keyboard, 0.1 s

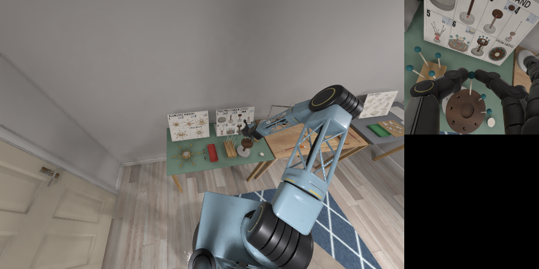R 380 946 773, -1 74 68, 91 -27 31, 8, tips 0 -17 175, 30 95 176, 0 14 177, -30 95 176. Base. Camera 2012, 0 79 61, 100 0 0

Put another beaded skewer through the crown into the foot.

> d5 f14 s3 x8
